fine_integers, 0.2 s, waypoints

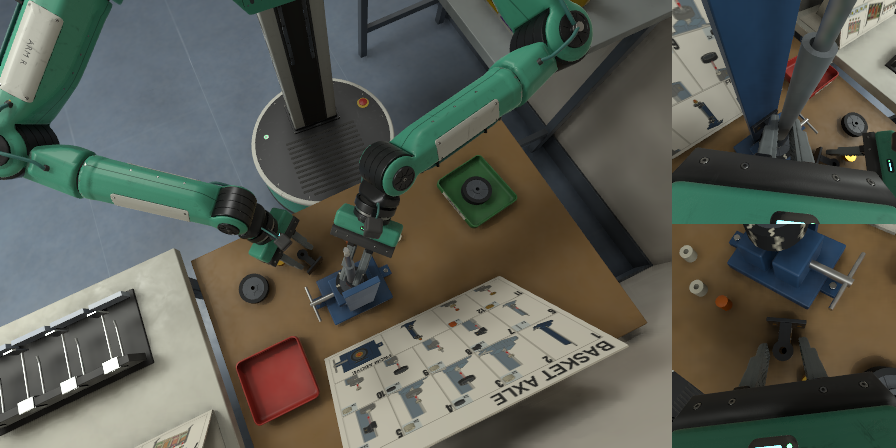R 550 -188 22, 38 37 -85, 71 -70 1, 39. L 654 -104 159, 56 -52 -64, -68 -73 0, 15. Base. Camera 757 -125 812, -30 4 -95, 34 94 -7
54996,-18789,2184,-26148,-10967,-7631,3926,65355,-10380,15898,24138,-9478,11273,1455,0,0,0

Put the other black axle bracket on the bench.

55091,-18769,3469,-26152,-10939,-7616,3926,65365,-10371,17178,24127,-9464,11279,740,2,1,-3
